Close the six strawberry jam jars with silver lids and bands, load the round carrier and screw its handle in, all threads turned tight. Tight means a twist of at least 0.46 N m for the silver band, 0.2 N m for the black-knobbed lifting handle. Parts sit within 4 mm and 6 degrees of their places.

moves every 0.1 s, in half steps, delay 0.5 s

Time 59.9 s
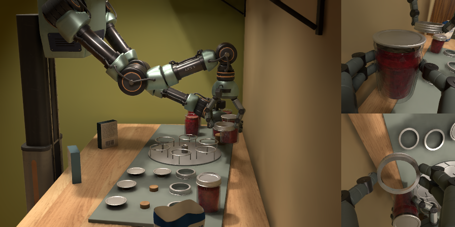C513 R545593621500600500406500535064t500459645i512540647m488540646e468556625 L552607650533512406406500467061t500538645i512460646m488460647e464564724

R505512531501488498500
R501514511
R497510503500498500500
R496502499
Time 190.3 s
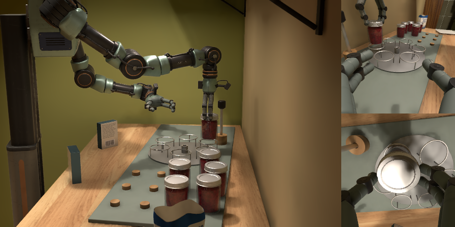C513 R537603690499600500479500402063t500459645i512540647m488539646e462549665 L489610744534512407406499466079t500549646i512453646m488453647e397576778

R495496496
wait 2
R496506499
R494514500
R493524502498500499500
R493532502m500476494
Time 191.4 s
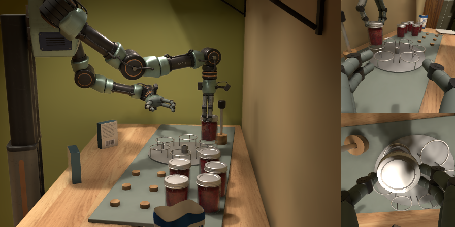C513 R537605691500600500479500402063t500459645i512540647m488539646e461550665 L490610744534512407406499466079t500549646i512453646m488453647e397576778

R497504497
hold
hold
R497502497
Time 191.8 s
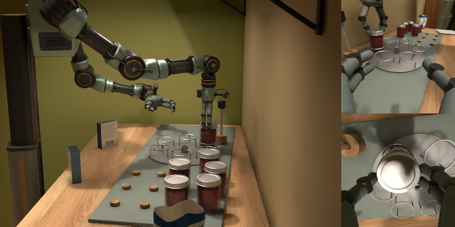C513 R537614691500600499479499402063t500459645i512540647m488539646e461550665 L490610744534512407406499466079t500549646i512453646m488453647e397576778

hold
R497498497500500500500
hold
hold
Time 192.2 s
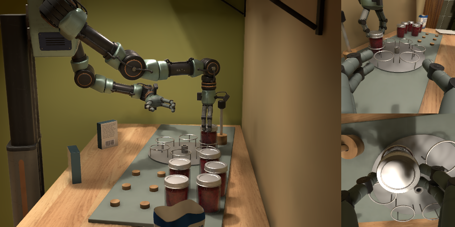C513 R537615691500600500479500402063t500459645i512540647m488539646e461550665 L489610744534512407406499466079t500549646i512453646m488453647e397576778

hold
R497496497
hold
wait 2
Rt500527494i500478496m500478494
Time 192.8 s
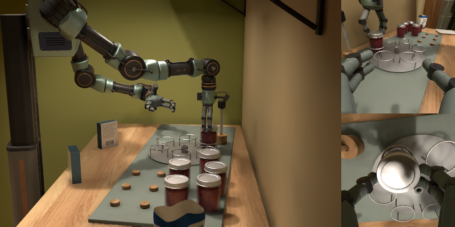C513 R537615691500600500479500402063t500459645i512540647m488539646e461550665 L490610744534512407406499466079t500549646i512453646m488453647e397576778

R496500499500496500500t500513499i500489499m500489498
R496502499500494500500t500499500i500500501m500500501
R496494499500498500500t500498500i500502500m500501500
R497484497500504500500t500497500i500503500m500503500
R498472490t500497500i500503500m500503500
R494468479t500495500i500506500m500507500
R487472454i500504500
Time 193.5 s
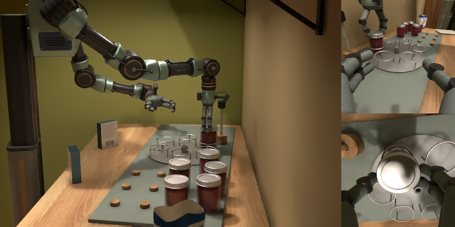C513 R537615691500600500481500402065t500458645i512541647m488539646e461550665 L489610744534512407406499466079t500549646i512453646m488453647e397576778

R479478429
R476484405500502500500
R473488390
R473492381
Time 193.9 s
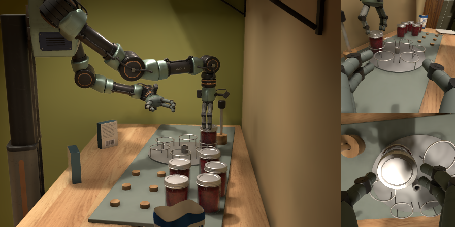C513 R537610689501600500480500402073t500454645i512544647m488543646e460552664 L490610744534512407406499466079t500549646i512453646m488453647e397576778

R471494383
R471496383
R472496386500502503500
R471496383
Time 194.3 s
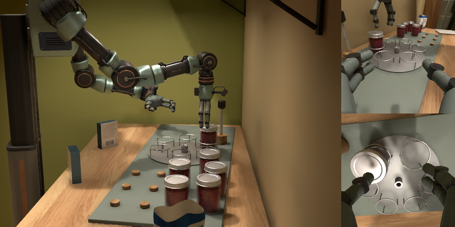C513 R532607671501600500479500402078t500451645i512547647m488547646e454561654 L489610744533512407406499466079t500549646i512453646m488453647e397576778

R471496383
R473498384
R473498387
R472498386
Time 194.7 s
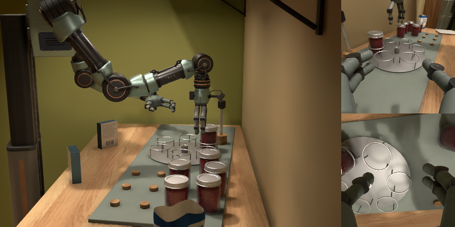C513 R526606646500600500478500402079t500451645i512547647m488547646e449567636 L490610744534512407406499466079t500549646i512453646m488453647e397576778

R472498386
R472498386
R472500386500502500500
R472502386
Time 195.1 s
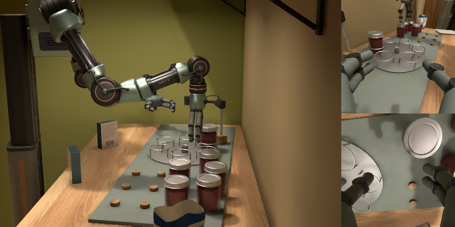C513 R521606620500600500478500402079t500451645i512547647m488547646e444567613 L490610744534512407406499466079t500549646i512453646m488453647e397576778

R470502385
R470502387
R472502389
R474504396
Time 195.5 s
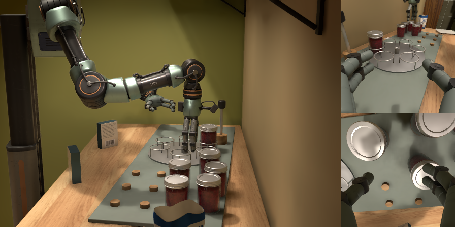C513 R515606596500600500477500403079t500451645i512547647m488547646e436559591 L490610744534513407406499466079t500549646i512453646m488453647e397576778

R476506405
R480510425
R485512447498502499500
R489512467
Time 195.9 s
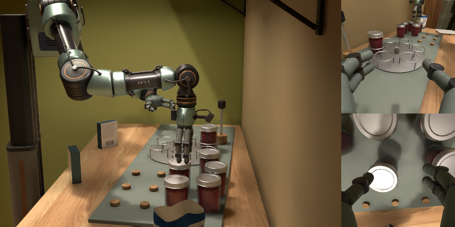C513 R509607570500600500477500403079t500451645i512547647m488547646e430547577 L490610744534513407406499466079t500549646i512453646m488453647e397576778

R493510486
R495504496
hold
hold
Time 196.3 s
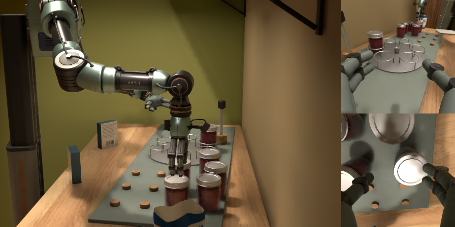C513 R505610553500600500476500403079t500451645i512547647m488547646e428542572 L490610744534513407406499466079t500549646i512453646m488453647e397576778

R497498503
hold
hold
R499496504
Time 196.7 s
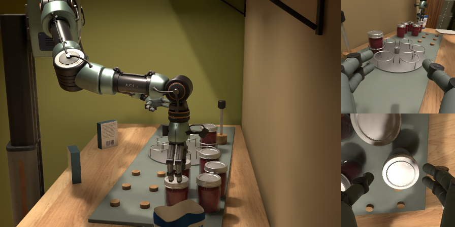C513 R505611551500600500476500403079t500451645i512547647m488547646e428542572 L490610744534513407406499466079t500549646i512453646m488453647e397576778

hold
R499498504
R497498503
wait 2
R493500499
R487504497
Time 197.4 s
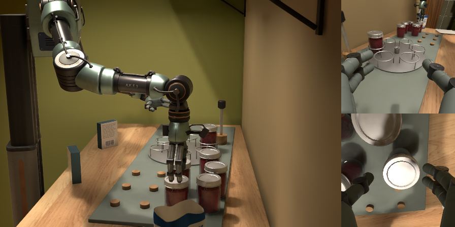C513 R505611551500600500476500403079t500451645i512547647m488547646e428542572 L490610744534513407406499466079t500549646i512453646m488453647e397576778

R487510497
R489518498
R493518502
R496514502
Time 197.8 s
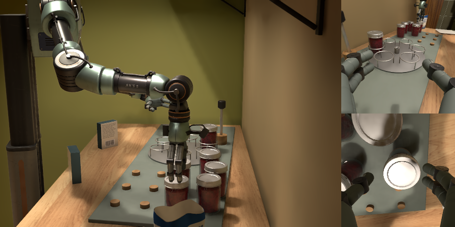C513 R505611551500600500476500403079t500451645i512547647m488547646e428542572 L490610744534513407406499466079t500549646i512453646m488453647e397576778

R499506502500500500500
hold
hold
hold
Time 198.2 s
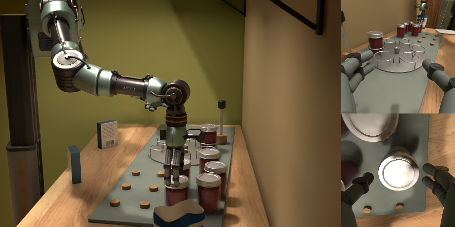C513 R503615551500600500476500403079t500451645i512547647m488547646e427543572 L490610744534513407406499466079t500549646i512453646m488453647e397576778

Rt500506500i500496499m500494500
hold
R497498500i500495499
Rt500505500i500495500m500495500
Rt500504500i500495500m500495500
Rt500501500i500499500m500499500
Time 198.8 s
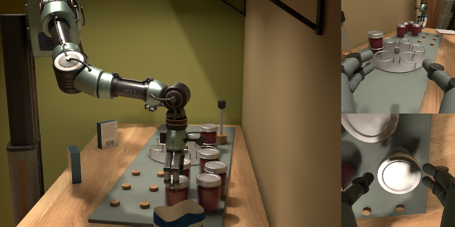C513 R503616551500600500476500403078t500452645i512547647m488547646e427544573 L490610744534513407406499466079t500549646i512453646m488453647e397576778

R497498503t500508499i500493500m500494500
Rt500517497i500487499m500487499
Rt500524496i500482498m500482498
hold
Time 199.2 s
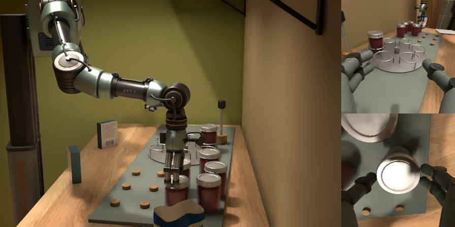C513 R503617550500600500476500403066t500458645i512542646m488541646e427544573 L490610744534513407406499466079t500549646i512453646m488453647e397576778

Rt500524495i500481497m500481497
Ri500480497
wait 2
R497482503
R499462504
R505436515
R513416535500502500500
R521412555
R531420571500502500500
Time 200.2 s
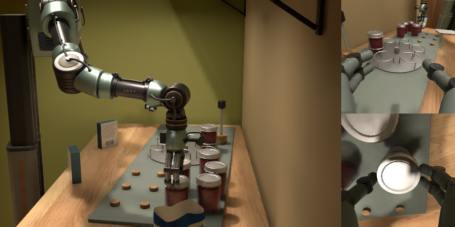C513 R503616551500600500476500403064t500459645i512541646m488540646e427543573 L490610744534513407406499466079t500549646i512453646m488453647e397576778

R539436581501504498500
R546446587
R548456591501502498500
R549466593501502498500
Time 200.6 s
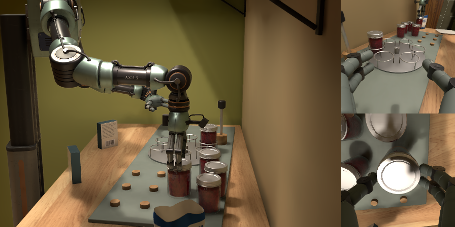C513 R506600557500600500475500403064t500459645i512541646m488540646e427538569 L489609744534513407406499466079t500549646i512453646m488453647e397576778

R548478594501502498500
R548486597503502497500
R547494601
R543500600500500497500
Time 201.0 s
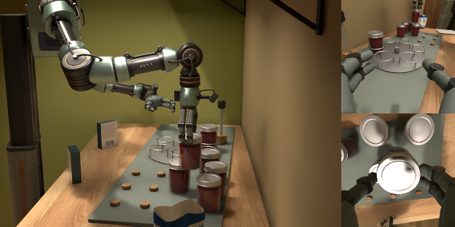C513 R516589576501600500473501404064t500459645i512541646m488540646e437545578 L490610744534513407406499466079t500549646i512453646m488453647e397576778

R536504602500500497500
R532508607
R523512605
R516514604
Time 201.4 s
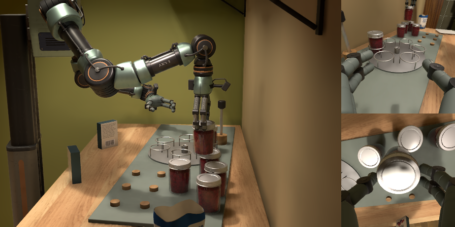C513 R527586596502600502472502404064t500459645i512541646m488540646e450552596 L490610744534513407406499466079t500549646i512453646m488453647e397576778

R508516607500498500500
R503522610
R495524607499498502500
R489524601499498502500
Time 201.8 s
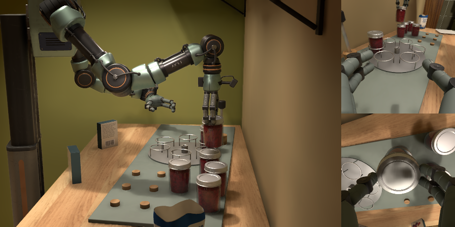C513 R535588619503600502472502404064t500459645i512541646m488540646e458557615 L490610744534513407406499466079t500549646i512453646m488453647e397576778

R485528598499498502500
R484528586499498502500
R484524568
R487522549
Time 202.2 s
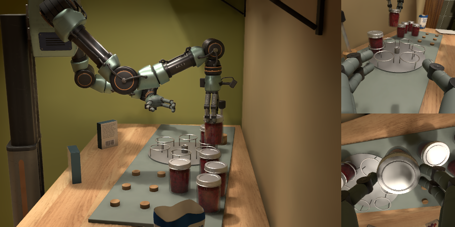C513 R536593642502600501473502404064t500459645i512541646m488540646e459559634 L490610744534513407406499466079t500549646i512453646m488453647e397576778

R491516529502498501500
R494512513
R497504503
hold
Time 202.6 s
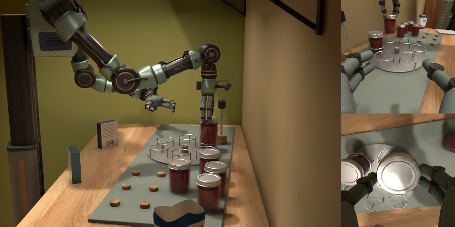C513 R534599661501600500474500403064t500459645i512541646m488540646e457561648 L490610744534512407406499466079t500549646i512453646m488453647e397576778

hold
hold
hold
hold
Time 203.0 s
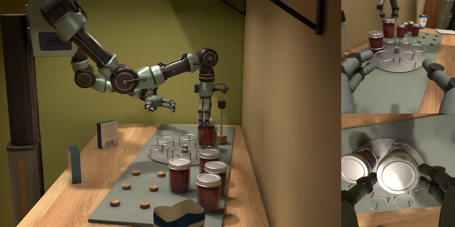C513 R533603666500600500475500403064t500459645i512541646m488540646e456561651 L490610744534512407406499466079t500549646i512453646m488453647e397576778

R497498495
hold
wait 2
R498510499
R498522499
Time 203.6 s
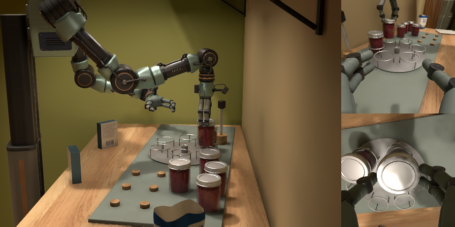C513 R533603665500600500475500403064t500459645i512541646m488540646e456561651 L490610744534512407406499466079t500549646i512453646m488453647e397576778

R498532499
R498536499498500499500
R497536500
R497530500
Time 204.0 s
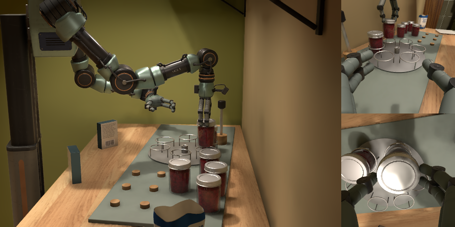C513 R533604665500600500475500403064t500459645i512541646m488540646e455561651 L490610744534512407406499466079t500549646i512453646m488453647e397576778

R496520499
R497512497
R497506497
hold
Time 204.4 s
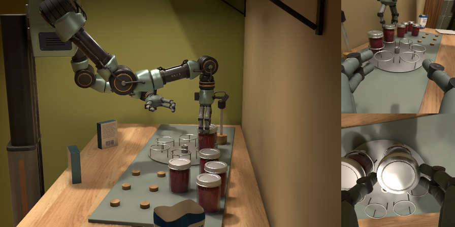C513 R533612665500600500475500403064t500459645i512541646m488540646e454562651 L490610744534512407406499466079t500549646i512453646m488453647e397576778

hold
hold
R498502499500498500500t500512499i500490499m500490499 L503488503
R498500499500496500500t500499500i500499500m500499500 L506480511
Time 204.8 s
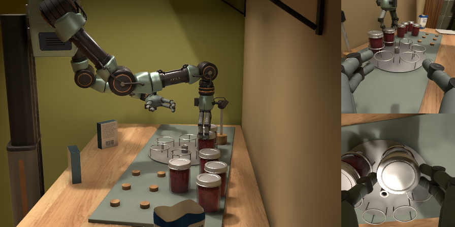C513 R533615665500600500475500403064t500459645i512541646m488540646e454562650 L489610744534512407406499466079t500549646i512453646m488453647e397576778

R497490500500498500500t500498500i500501500m500501500 L519488527
R497480497500502500500t500498500i500503500m500503500 L529500540
R495466485500504500500t500498500i500504500m500504500 L530506542
R488460468t500495500i500506500m500506500 L524508534
R478466439i500504500m500504500 L514506523501500498500
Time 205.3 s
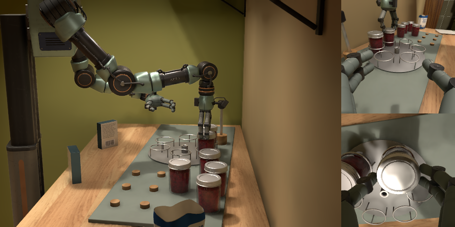C513 R533615665501600500476500403065t500459645i512541646m488540646e454562650 L490608745534512407406499466079t500549646i512453646m488453647e398576779

R471474411502500501500t500497500i500502500 L506502511
R465482391m500501500
R463486384
R461488380
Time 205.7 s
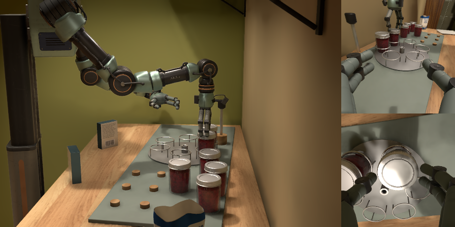C513 R532610663500600500475500403071t500456645i512544646m488543646e453563648 L496609753533512407406499466079t500549646i512453646m488453647e407573783

R461490382
R463492384
R464492385
R463492384499500502500
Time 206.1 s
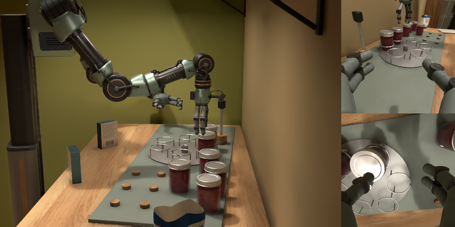C513 R526605644500600500475500403077t500452645i512547646m488546646e448568631 L498610756533512407406500466079t500549646i512453646m488453647e409572783

R463492386
R465494396
R467494403
R473494421
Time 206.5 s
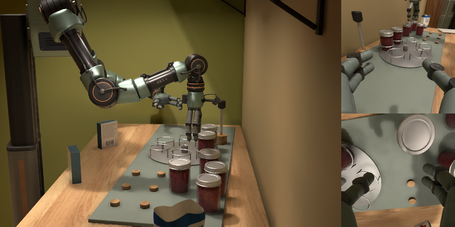C513 R518604619500600500475500403077t500452645i512547646m488546646e441566606 L498610755533513407406500466079t500549646i512453646m488453647e409572783

R480496441
R486496461
R490496478
hold
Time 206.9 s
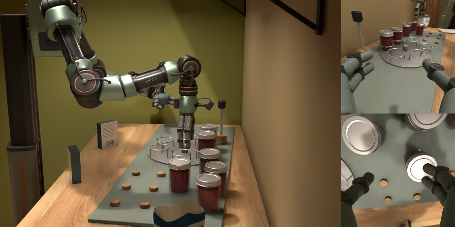C513 R512603597500600500475500403077t500452645i512547646m488546646e434558589 L498610755533513407406500466079t500549646i512453646m488453647e410572783

R497498497
hold
hold
hold
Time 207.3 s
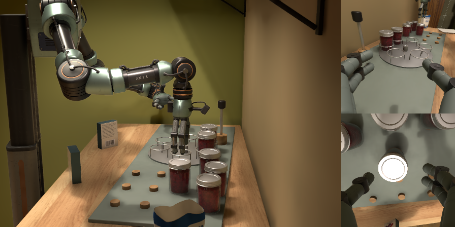C513 R507602582500600500475500403077t500452645i512547646m488546646e428549577 L498610755533513407406500466079t500549646i512453646m488453647e410572783

hold
R496498502 L497498503
R496498505 L496500505
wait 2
L499498502
hold
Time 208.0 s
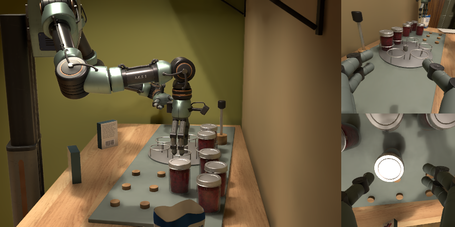C513 R507602582499600500475500403077t500452645i512547646m488546646e428548577 L498610755533513407406500466079t500549646i512453646m488453647e410572784

B498498503
B491493511
B480485522
B470476533
B463469543
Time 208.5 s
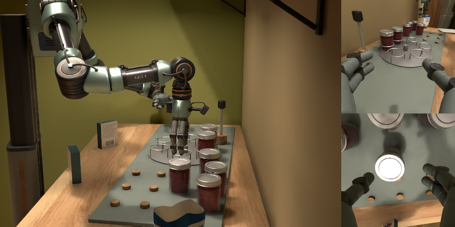C513 R507602582499600500475500403077t500452645i512547646m488546646e428549577 L498610756533513407406500466079t500549646i512453646m488453647e410572784

B457464550
B453460555
B452459556
B453460556
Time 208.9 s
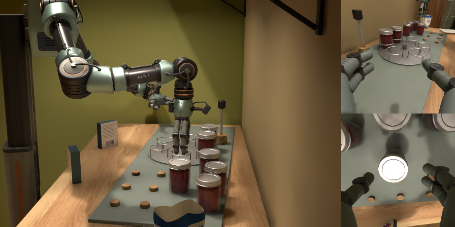C513 R508602584499600499479499402077t500452645i512547646m488546646e428548575 L491611757538512408407499462079t500549646i512453646m488453647e403572781

B456463552
B461467546
B468473538
B477481528
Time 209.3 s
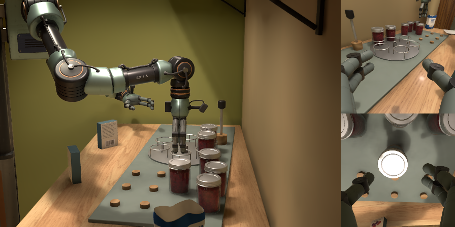C513 R506602585500600500497500400077t500452645i512547646m488546646e430549562 L459610752553513416416500446079t500549646i512453646m488453647e367572760

B486489517
hold
hold
hold
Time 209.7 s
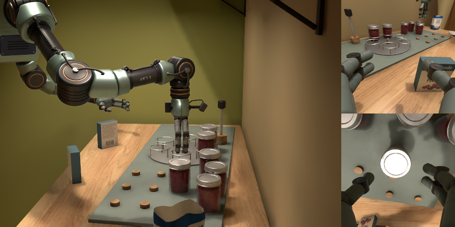C513 R506602586500600500511500401077t500452645i512547646m488546646e434549554 L435609745565513425424500435079t500549646i512453646m488453647e344572741

hold
hold
hold
hold
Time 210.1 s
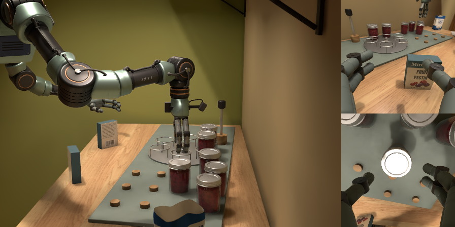C513 R506602587500600500514500401077t500452645i512547646m488546646e435549553 L431610744567513427426500432079t500549646i512453646m488453647e339571736

hold
hold
hold
R497490500m500501500
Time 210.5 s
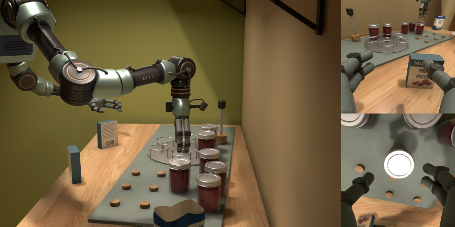C513 R506602588500600500514500401077t500452645i512547646m488546646e435548552 L431610744567513427426500433079t500549646i512453646m488453647e339572736

R496484499
R496496499500496500500
R497514500501494498500t500499500
R500534503501496498500
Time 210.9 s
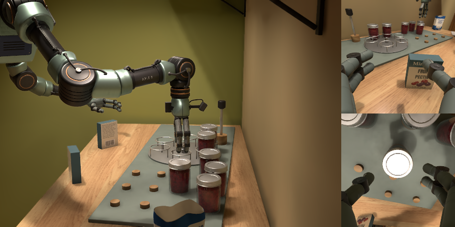C513 R506602588500600500514500401077t500452645i512547646m488546646e435549552 L431610744567513427426500433079t500549646i512453646m488453647e339572736

R500546503500496500500
R499536502
R497520500
R496508499
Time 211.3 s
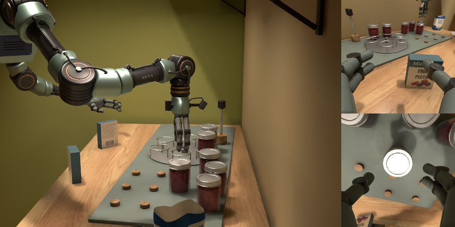C513 R506602588500600500516500401078t500452645i512547646m488547646e435549552 L431610744567513427426500433079t500549646i512453646m488453647e339572736

hold
hold
hold
R497506500
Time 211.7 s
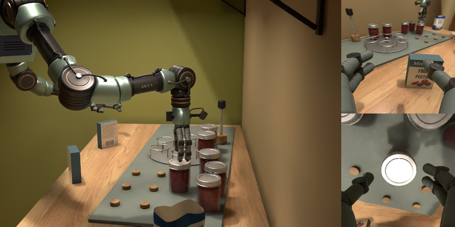C513 R507610588500600500518500402078t500451645i512547646m488547646e434552555 L431610744567513427426500433079t500549646i512453646m488453647e339572736

R494512500
R493518499
R494522500
R497520500
R497512500
